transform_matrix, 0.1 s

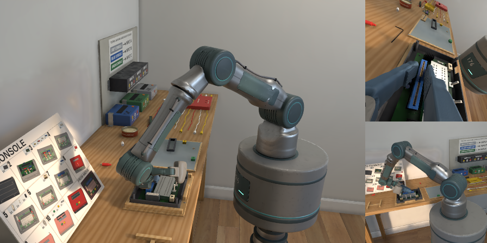R 517 82 37, -34 -74 -57, -93 35 11, 20. Base. Camera 680 1176 660, -21 -91 -35, -98 21 4
matrix: -0.116 -0.932 -0.345 0.517 -0.572 0.346 -0.744 0.082 0.812 0.111 -0.573 0.037; gripper: 0.020
base: 0.000 0.000 0.000

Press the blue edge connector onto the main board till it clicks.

matrix: -0.135 -0.934 -0.330 0.517 -0.562 0.346 -0.751 0.082 0.816 0.084 -0.572 0.038
